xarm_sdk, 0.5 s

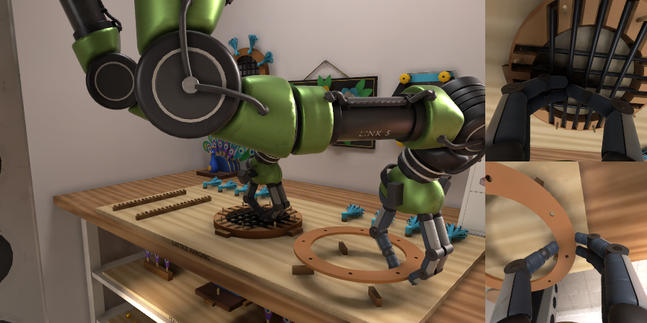R 365 -333 795, 0 0 -100, -17 -98 0, 21, tips 0 -19 144, 12 20 146, -12 20 146. L 462 28 766, 2 -3 -100, 1 100 -3, 0, tips 0 9 129, 12 -7 131, -12 -6 131. Base. Camera -181 -543 1048, 70 70 -17, 70 -71 -2
right.set_servo_cartesian([364.6, -333.2, 795.1, -179.9, 0.2, -10.0])
right.set_gripper_position(144)
right.move_thumb(0.0, -18.8, 143.8)
right.move_index(11.5, 19.7, 145.8)
right.move_middle(-11.5, 19.7, 146.1)
left.set_servo_cartesian([462.5, 27.6, 766.2, -178.3, 0.9, 179.6])
left.set_gripper_position(0)
left.move_thumb(0.0, 9.1, 128.9)
left.move_index(11.5, -6.5, 130.6)
left.move_middle(-11.5, -6.1, 131.0)
base.move(0.0, 0.0, 0.0)

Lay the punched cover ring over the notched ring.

right.set_servo_cartesian([364.5, -333.2, 795.2, -179.9, 0.2, -10.0])
right.set_gripper_position(47)
right.move_thumb(0.0, 3.3, 133.8)
right.move_index(11.5, -1.1, 137.9)
right.move_middle(-11.5, -2.2, 137.2)
left.set_servo_cartesian([462.4, 27.7, 779.9, -178.3, 0.9, 179.6])
left.set_gripper_position(116)
left.move_thumb(0.0, 17.7, 128.9)
left.move_index(11.5, -16.3, 130.6)
left.move_middle(-11.5, -16.7, 131.0)
base.move(0.2, 0.2, 0.0)
